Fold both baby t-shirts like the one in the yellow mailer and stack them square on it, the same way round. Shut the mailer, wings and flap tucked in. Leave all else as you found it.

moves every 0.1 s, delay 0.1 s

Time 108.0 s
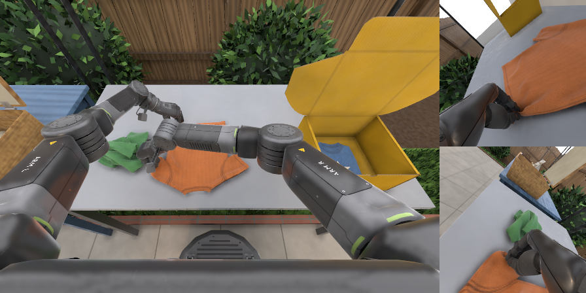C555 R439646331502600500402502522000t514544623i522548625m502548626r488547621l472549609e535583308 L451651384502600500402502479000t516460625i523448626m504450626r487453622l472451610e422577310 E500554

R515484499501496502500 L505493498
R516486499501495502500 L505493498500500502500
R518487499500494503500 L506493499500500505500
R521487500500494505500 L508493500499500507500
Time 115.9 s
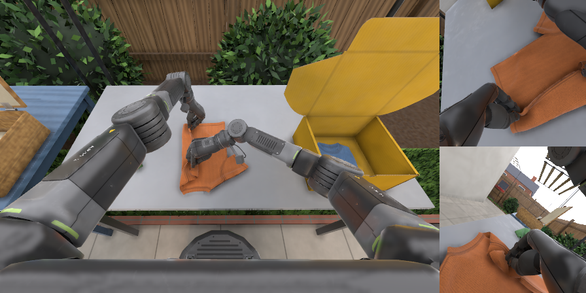C555 R475649334458590490412457479000t514545623i522548625m502548626r488547621l472549609e573601297 L468650384459591491411458481000t516459625i523448626m504450626r487453622l472451610e458571314 E500554

hold
hold
hold
hold
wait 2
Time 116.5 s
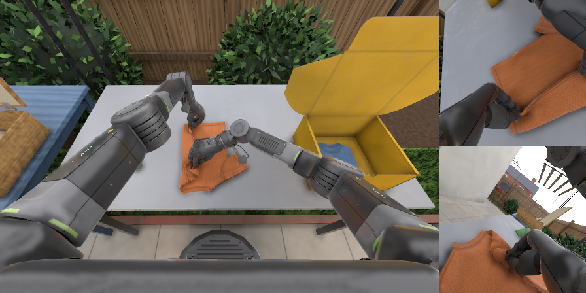C555 R477649334457590489413456478000t514545623i522548625m502548626r488547621l472549609e573601297 L468650384459591491411458481000t516459625i523448626m504450626r487453622l472451610e458571314 E500554

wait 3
R503499499500500499500t505526487i497484493m503491495r500502500l500502500 L502498500501497498500t503468484i496518492m500507496r500499500l500498500e478508501
R506499499t503508495i499497498m502503498r499507501l498508501 L503497499501494496500t501485493i498503498m500497498r500493500l499492501
R506499499501500499500t501486500i500516501m501515500r499519501l498518501 L502497497501493495500t500508499i498488500m500482501r499482501l499480501
R505499499501500499500t501480501i500520500m500521499r499522500l501523500 L503497496501493495500t499519500i499482500m500480500r499480501l500479500
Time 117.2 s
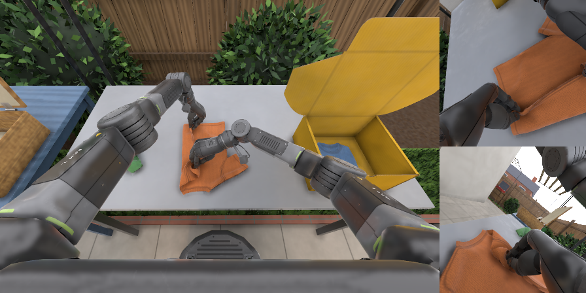C555 R478650334458590489413457478000t515545623i522552626m503551626r487551622l471553610e574601297 L469650384462592490411461476000t515459624i523446626m504448625r487449622l471447610e449574314 E500554

R506499499t500473502m501521500r500518500 L504497497501494497500t500522500i498482499m500482500r501487500l501486499
R507499499500500499500t500484501i499511499m501512499r501509499l502509499 L504498497500496499500t500515500i499488499m500492499r501492499l502494499
R506499499500500499500t500494501m501504500r501504500l501503499 L504498498500497499500t500505500i499496499m500498500r501495499l501496499
R505499500 L504498498501497499500t500500501
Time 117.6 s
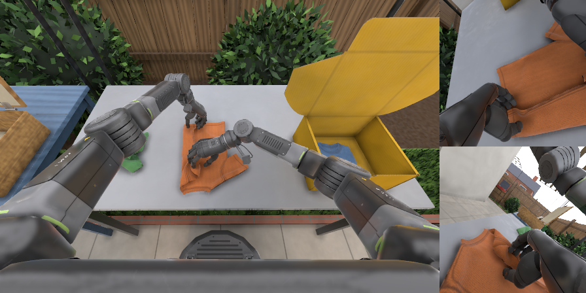C555 R481650334459591490412458478035t515521624i521570625m504572625r487571622l472574610e576601296 L471649383466593488412464469035t515478624i521428625m504428625r488431622l472429610e441577313 E500554

R504499499500500499500t500501500i500501500r500501500l500501500e504496503 L503498499501497499500t500499500i500501500
R504499499 L503499499500497499500
R507499499500500499500 L504499499500497499500
R510499499501501499500 L506499499500497500500
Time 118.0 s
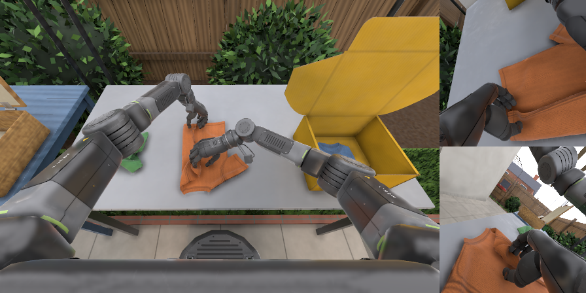C555 R482649334460591490412459478035t515522624i521572625m504572625r487572622l473575609e578599297 L472649383468594487413466465034t515478624i521429625m504429625r488428622l472426609e440578313 E500554

R512499499501501499500 L506499498
R512498498500501499500 L506499498500498500500
R512498499500501498500 L506499498500497500500
R511498499500502498500 L506499498500497500500
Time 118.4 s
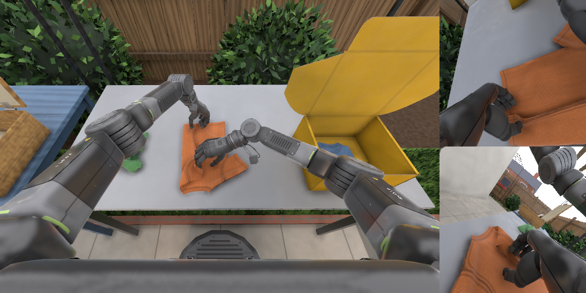C555 R487649334461592491411460479035t515522624i521572625m504572625r487572622l472575609e582599296 L474649383469594486414466462034t515478624i521429625m504429625r488428622l472426609e441578313 E500554

R512498500501503497500 L505498498501498499500
R512496499501504496500 L504496497502498498500
R511491500501506495500 L502491496502499496500
R509486500501508494500 L502486494502500495500
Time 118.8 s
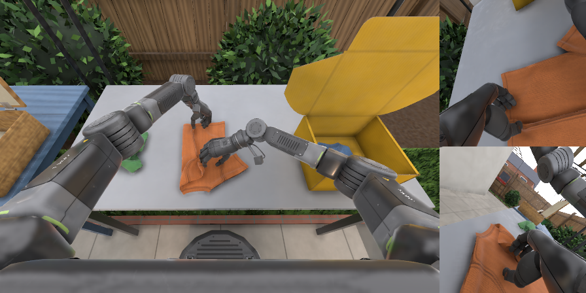C555 R493648334466594494408465483035t515522624i521572625m504572625r487572622l472575609e587597295 L477648382471595486415468458034t515478624i521429625m504429625r488428622l472426609e440579313 E500554

R509482501501509493500 L501482493502500495500e475498497
R511480501500509493500 L501480492503500495500e473497497
R512480501500509493500 L499479491503500495500
R514482502500509493500e515478504 L498480489502500495500
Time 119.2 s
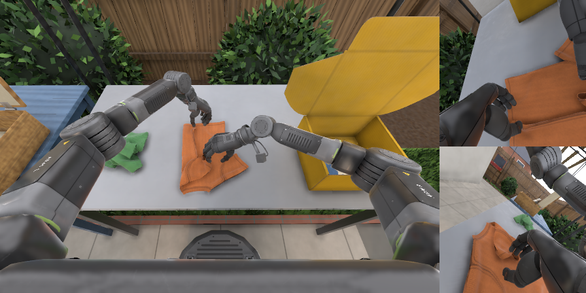C555 R497642335474596498404474494035t515522624i521572625m504572625r487572622l472575609e595590295 L478642380477597489413475458034t515478624i521429625m504429625r488428622l472426609e429578311 E500554

R516484505500511493500 L493482489501502495500
R519486508499513493500 L487484488501503495500
R520487510498513494500 L480486487501503496500
R521487512499513494500 L476486486501503497500
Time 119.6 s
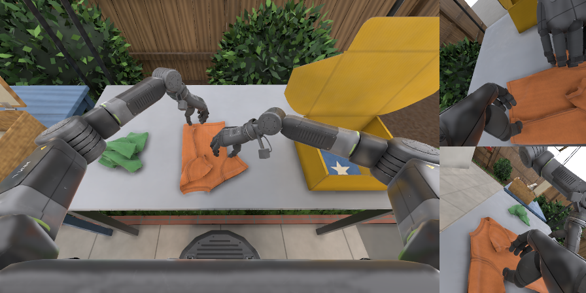C555 R504636337484599501402484510035t515522624i521572625m504572625r487572622l472575609e601582296 L476635376484598493411482459034t515478624i521429625m504429625r488428622l472426609e418578308 E500554

R522489513499512494500 L473487486501503497500
R523490514499511494500 L471488486501503497500
R523491515499510495500 L470489486501502497500
R523492515499510495500 L469490486501502497500
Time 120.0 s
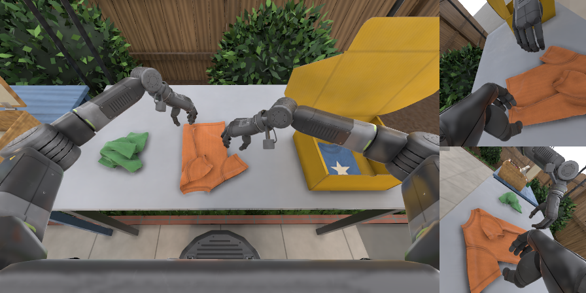C555 R515631344493600501405493529035t515522624i521572625m504572625r487572622l472575609e606576296 L463629370488599496408488463034t515478624i521429625m504429625r488428622l472426609e405578302 E500554

R523493515499510495500 L469490486501502498500
R521493514499509496500 L471491487500502498500
R513495508 L482494491
hold
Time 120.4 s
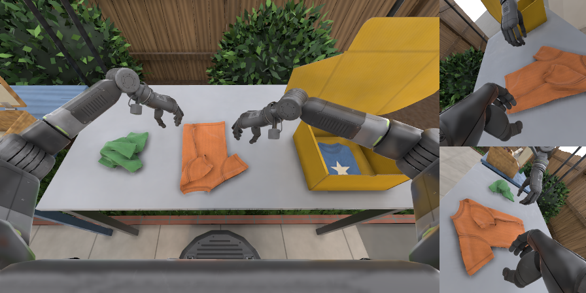C555 R525628350499600500409499542035t515522624i521572625m504572625r487572622l472575609e609573295 L451626365492600497407491465034t515478624i521429625m504429625r488428622l472426609e394577295 E500554

L501499499500501500500
L501499500
hold
R500499499
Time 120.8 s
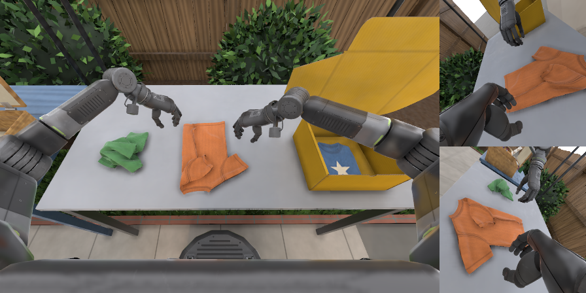C555 R525628350499600500409500542035t515522624i521572625m504572625r487572622l472575609e609573295 L450626365492600497406491466034t515478624i521429625m504429625r488428622l472426609e393577294 E500554

hold
L500499499
L499499499
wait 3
R500500497500498500500t500501500r500497500l500497500 L508500502500499499500r500503500l500503500e504498505
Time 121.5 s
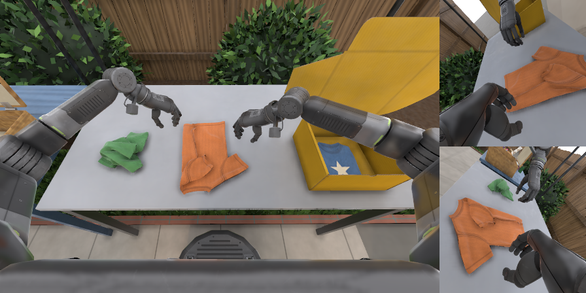C555 R525628350499600500409500542035t515522624i521572625m504572625r487572622l472575609e609573295 L450626365492600497406491466034t515478624i521429625m504429625r488428622l472426609e393577294 E500554

R500502496500495500500t500508499i500497500m500498500e499497502 L517501505t500492499i500503500m500502500
R500503496500494500500t500502500i500499500r500498500l500499500e499498502 L522501507501499499500t500498500i500501500
R500503496500493500500t500506499i500497500r500499500l500499500 L522502507501499498500t500494499i500503499
R499504494500493500500t501514497i500492499m500495499 L523503507501499498500t501486497i500508499m500505499
